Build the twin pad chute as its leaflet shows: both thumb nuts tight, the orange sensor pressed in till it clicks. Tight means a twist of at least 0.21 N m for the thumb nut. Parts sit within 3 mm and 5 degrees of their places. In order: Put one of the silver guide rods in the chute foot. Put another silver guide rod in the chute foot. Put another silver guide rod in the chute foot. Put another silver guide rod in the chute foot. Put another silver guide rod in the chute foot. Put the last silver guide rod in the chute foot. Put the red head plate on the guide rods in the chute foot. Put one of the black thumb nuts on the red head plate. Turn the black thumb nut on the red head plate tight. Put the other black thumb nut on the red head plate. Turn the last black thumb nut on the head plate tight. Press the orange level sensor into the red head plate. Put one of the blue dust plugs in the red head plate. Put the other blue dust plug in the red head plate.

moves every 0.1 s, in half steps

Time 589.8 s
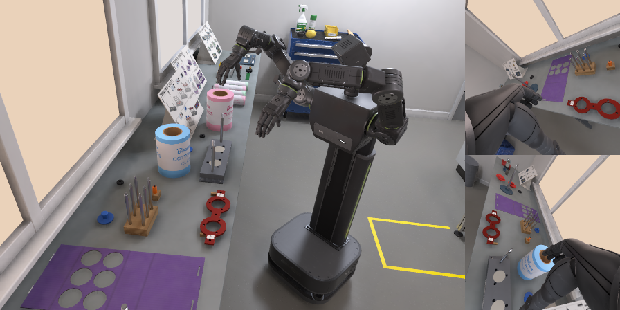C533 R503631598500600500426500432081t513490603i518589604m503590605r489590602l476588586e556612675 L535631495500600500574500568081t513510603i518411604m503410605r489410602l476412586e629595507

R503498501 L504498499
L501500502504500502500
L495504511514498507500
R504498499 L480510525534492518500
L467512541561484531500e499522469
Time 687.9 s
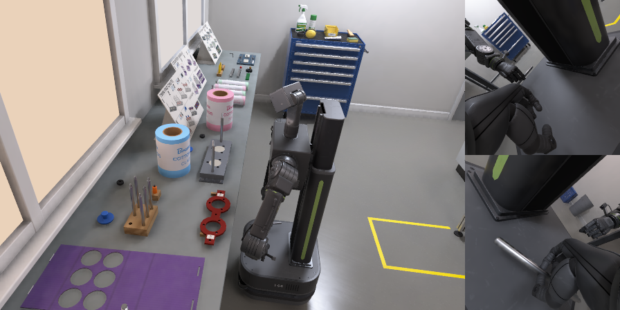C533 R571862618489599498516500401002t514528589i516548593m505538554r491535548l482534544e582764689 L560855552503600507464508407015t514480591i514441591m505464562r491466555l482467550e534756483

Rt501503499 L511488517e542508487
L514480517505498497500e562506478
L514474514508500494500e572502474
L514468510513502494500e573498473
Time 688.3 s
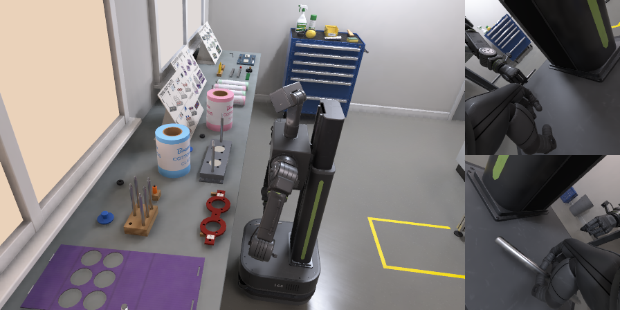C533 R571862618489599498516500401002t514528590i516548593m505538554r491535548l482534544e582764689 L562852555505599510465511407015t514480591i514441591m505464562r491466555l482467550e543758480

L511466505517502496500e564492474
L507468503518502498500e551490479
L501478502e533492485
L500488500507502500500
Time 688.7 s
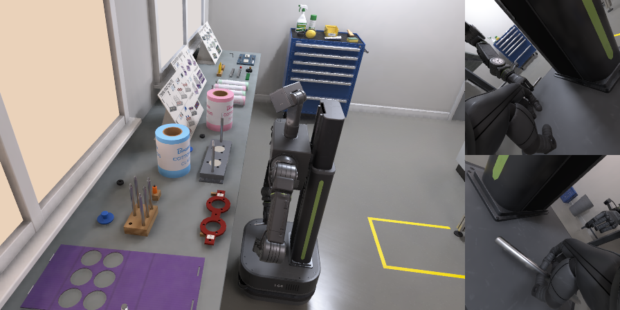C533 R571862618489599498516500401002t514528590i516548593m505538554r491535548l482534544e582764689 L563847556508598518464520409015t514480591i514441591m505464562r491466555l482467550e552756476

hold
hold
hold
Ri500495497
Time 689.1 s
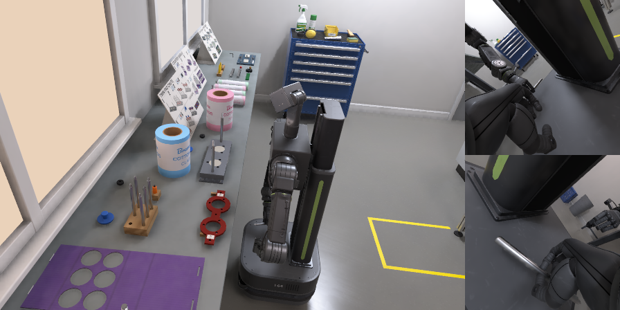C533 R571862618489599498516500401002t514528590i516548593m505538554r491535548l482534544e582764689 L563846556508598519463521409015t514480591i514441591m505464562r491466555l482467550e553756476

R500496500 L500498500
R500490500e502490499 L500492500e500492500
R500480500e500480500 L500482500e501482502
R500470500e499470498 L501470502e501470502
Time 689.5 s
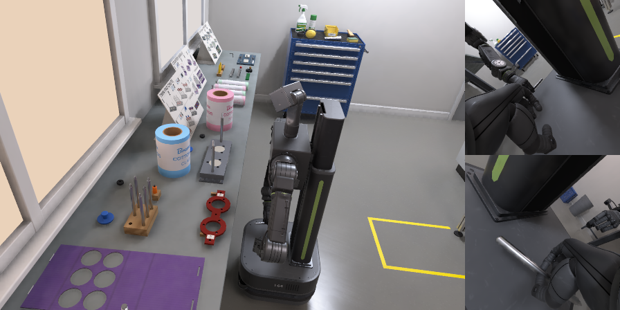C533 R571860618489599498516500401002t514528590i515548593m505538554r491535548l482534544e583762689 L563845556508598519463521409015t514480591i514441591m505464562r491466555l482467550e553755476

R500460500e499460498 L501460502e501460502
R500450500e500450500 L500450500e500450500
R502440499e504444502 L500440500e501444497
R502434499e506442506 L500434500e498440494
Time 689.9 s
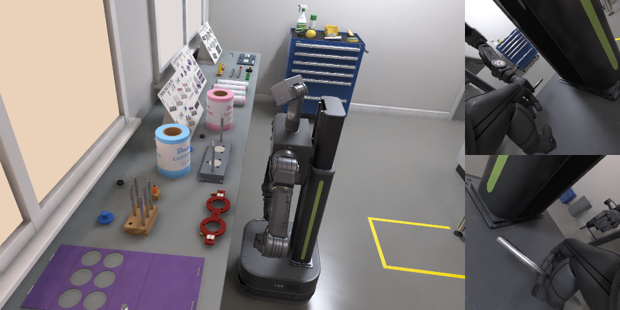C533 R571853618489599498516500401002t514528590i515548593m505538554r491535548l482534544e583754689 L563837556508598519463521409015t514480591i514441591m505464562r491466555l482467550e553747475

R500438500e505444504 L500438500e499444496
R500442500e504446502 L500442500e498446497
R500448500e500448500 L500448500e500450500
R500448500e500448500 L501448502e500448500
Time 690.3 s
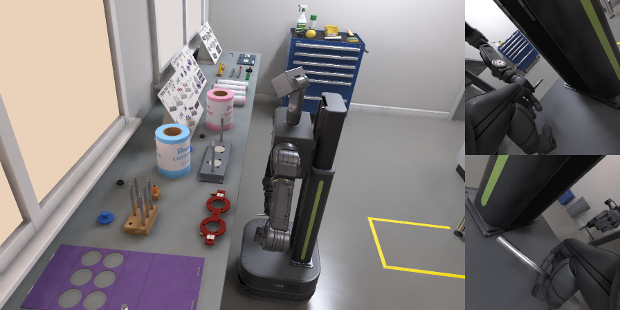C533 R571842618489599498516500401002t514528590i515548593m505538554r491535548l482534544e583745690 L563826556508598519463521409015t514480591i514441591m505464562r491466555l482467550e553737475

R500446500e500448500 L501448502e500448500
R500448500e500448500 L500448500e500448500
R500450500e499448498 L500450500e500450500
R500448500t500503499i501494496e500448500 L500448500e500448500
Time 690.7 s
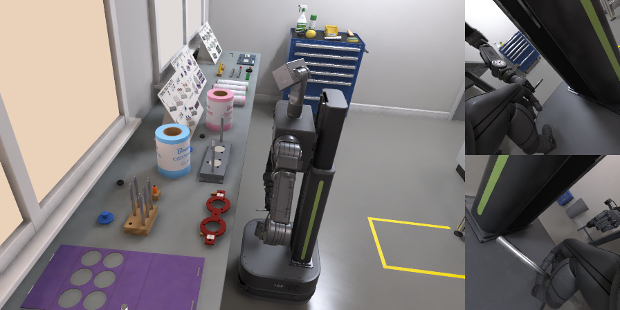C533 R571834618489599498516500401002t514528590i515548593m505538554r491535548l482534544e583736690 L563817556508598519463521409015t514480591i514441591m505464562r491466555l482467550e553728475

R500448500e500448500 L500450500e500448500
R501444502e501446502 L500446500e500448500
R500446500e500448500 L500448500e500448500
R500446500e500446500 L500446500e500448500
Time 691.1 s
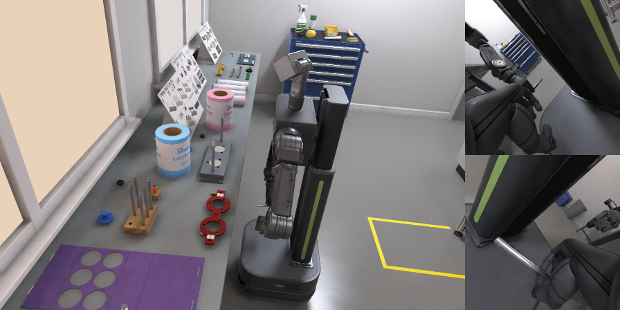C533 R571824618489599498516500401003t514527590i515547591m505538554r491535548l482534544e583727690 L563808556508598519463521409015t514480591i514441591m505464562r491466555l482467550e553719475

R502448499e499448498 L500450500e500448500
R502446499e500448500 L500448500e500448500
R500446500i501496498e500448500 L501448502e500448500
R500446500e500448500 L501446502e500448500
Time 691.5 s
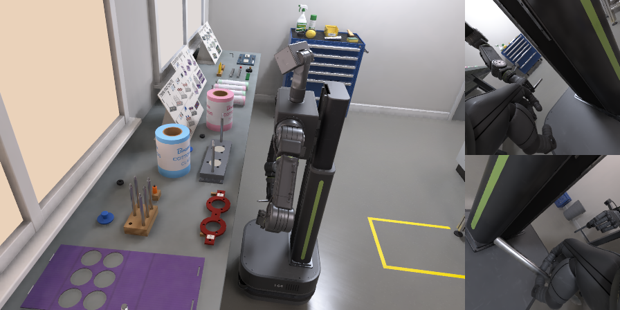C533 R571815618489599498516500401003t514527590i516547591m505538554r491535548l482534544e583718690 L563800556508598519463521409015t514480591i514441591m505464562r491466555l482467550e553710475

R500448500e500448500 L502448499e500448500
R500450500e499450498 L500450500e500448500
R500448500e500448500 L500450500e500448500
R500446500e500448500 L500448500e500448500
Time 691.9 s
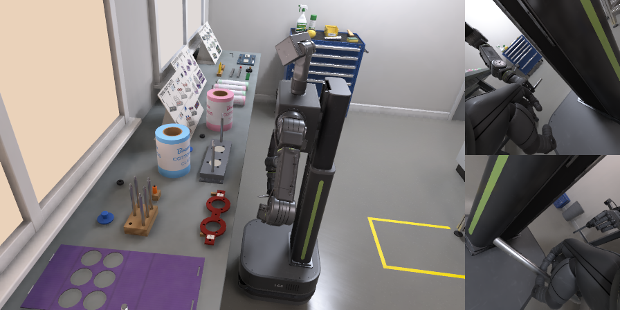C533 R571807618489599498516500401003t514527590i516547592m505538554r491535548l482534544e583709690 L563791556508598519463521409015t514480591i514441591m505464562r491466555l482467550e553702475

R500446500e500448500 L500448500e500448500
R501446502e500448500 L502446499e500448500
R501450502e499450498 L500450500e500448500
R500456500e497452495 L500456500e501452504
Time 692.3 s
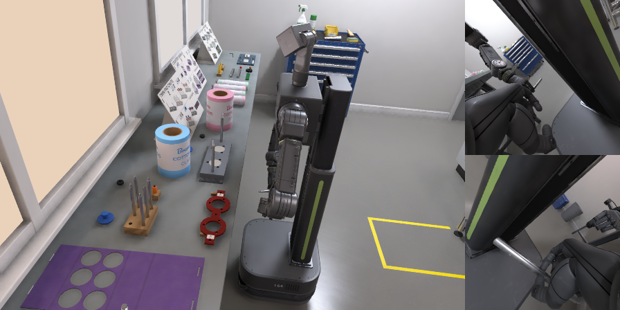C533 R571798618489599498516500401003t514527590i516547592m505538554r491535548l482534544e583700690 L563782556508598519463521409015t514480591i514441591m505464562r491466555l482467550e553693475

R502466499e494460494 L500466500e502462506
R500478500e494474494 L500478500e502474503
R500488500 L502488499
hold
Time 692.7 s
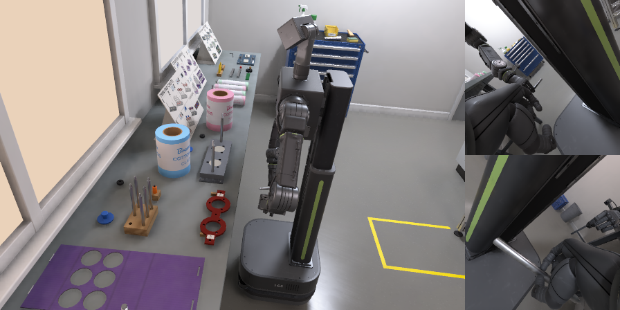C533 R571793618489599498516500401003t514527590i516547592m505538554r491535548l482534544e582695689 L563777556508598519463521409015t514480591i514441591m505464562r491466555l482467550e553688476

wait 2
Li500500501
Lt500502504i500496506m500500505
Lt500511511i501486512m499494521
Lt500522513i504476512m499473538
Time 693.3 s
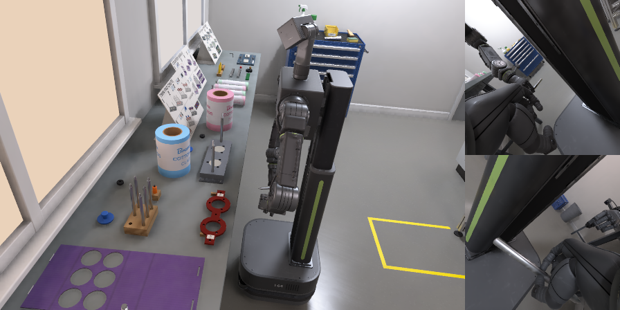C533 R571793618489599498516500401003t514527590i516547592m505538554r491535548l482534544e582695689 L563777556508598519463521409021t514483595i514436598m505464569r491466555l482467550e553687476

Lt501526509i504477507m500452537
Lt499520503i503487502m501452522
Li503495499
Lt498504499i502498499
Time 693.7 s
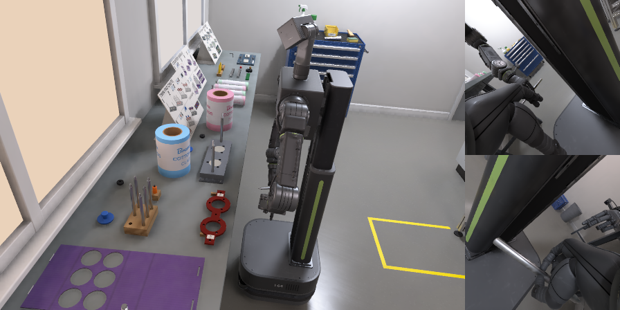C533 R571793618489599498516500401003t514527590i516547592m505538554r491535548l482534544e582695689 L563777556508598519463521409081t514509604i518413605m505414606r491466555l482467550e553687476

Lm500496499
L500498500t499494501i501502500m500503500
L498488501t500489501i501507500m500509500
L497474502501502497500t500488501i500509500m500512500
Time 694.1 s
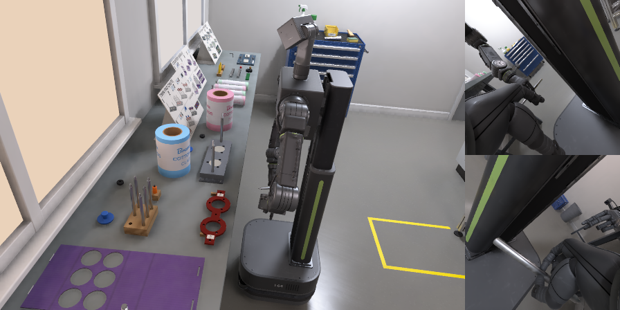C533 R571793618489599498516500401003t514527590i516547592m505538554r491535548l482534544e582695689 L563777556508598519463521409076t513505605i520418607m505414605r491466555l482467550e553687475

L492452503504502495500t500488500m500511500
L484430505506504491500t500489500i500507499m500512500
L471402507507504488500t500488500i500509499m500512500
L457382511507504486500t500488500i500510500m500512500
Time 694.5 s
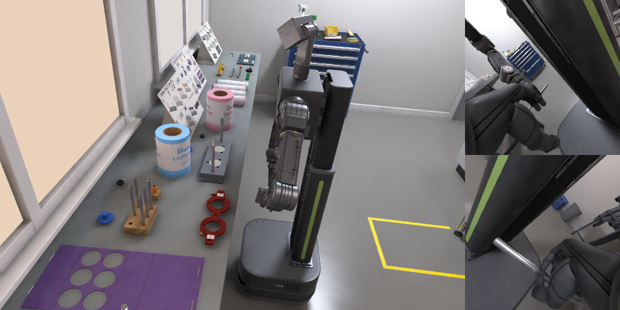C533 R571793618489599498516500401003t514527590i516547592m505538554r491535548l482534544e582695689 L561766557512597521463525410049t513491605i520429605m505430605r491466555l482467550e551682472

L442370517506502484500t500496500i500511500m500505500
R500498500500498500500 L431366522505500482500t500498500i500505500m500505500
R497494499 L423368525505498482500m500501500
R493486497499496503500 L418368525503498483500t501491498i500503499m500506498r500500499
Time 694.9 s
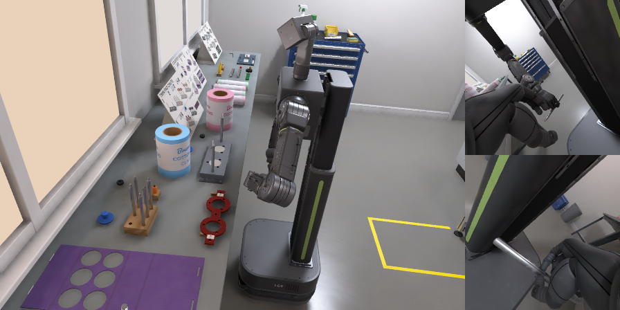C533 R571793618489599498517500401003t514527590i516547592m505538554r491535548l482534544e582695689 L550743560521595524465530411035t513485605i520438605m505437605r491466555l482467550e545673468

R485474495498492504500t501505498i500497499 L416370525505498485500t500498500i500502500m500502500r500500501
R480462492494486506500 L414370526503498486500t500493499i500504500m500504499r500500499
R477446491490476507500 L414370526499498488500t501484496i499509498m500508498r500500498l500499498e448474508
R481430489486468507500t501505498i501495498 L414368526499498491500t500501500i500499500m500499500r501500500l500500501
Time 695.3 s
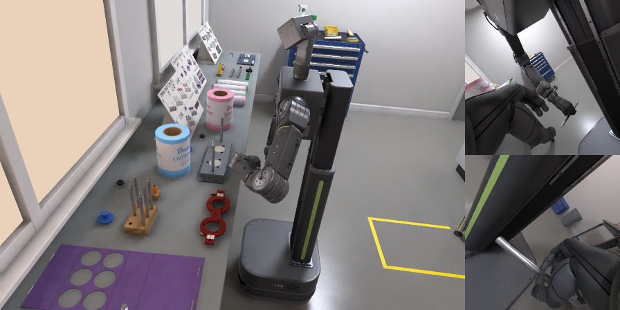C533 R568787616486599494524498403003t515527590i515547592m505538554r491535548l482534544e579693692 L536721565528593525469534411022t513476603i519442605m505442604r492466555l482467549e538669468

R493416490480462506500 L416368525498498494500m500497501r500500501
R505406489472458504500 L417368523495494496500l501500501
R515398490466458503500e432444538 L420366524493492500500
R516394492462460501500e454444535 L420366524489488502500
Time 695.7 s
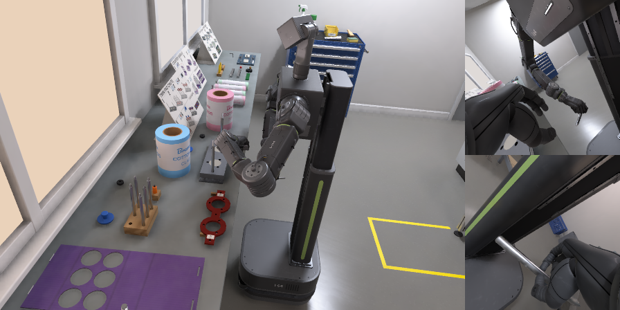C533 R567772614486596477547486413002t515527590i515547593m505538554r491535548l482534544e567684699 L521699569530593523472531409029t513481604i520439605m505439605r492466555l482467550e528665471

R508390490458466501500 L421366526489484505500
R495388484456474503500 L421366526487480506500
R473392482457484504500 L422364527487474509500e428450536
R453398480463492505500 L421366529487470509500e426442544
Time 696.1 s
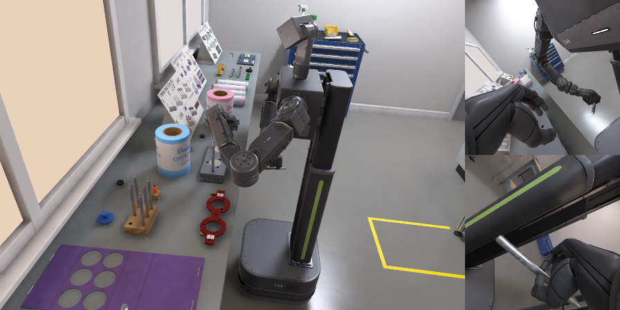C533 R567753611490588453561468427002t515527590i515547593m505538554r491535548l482534544e567676704 L507676573524595519481523405030t513482604i520439605m505439605r492466555l482467550e516659477

R436406480468498507500 L421366533488468510500e426434551
R426412479474502508500 L422368535488466510500e432416552
R419418479479506509500 L423368536488464510500e441392549
R416420479482506509500 L423370539488464510500e454374547
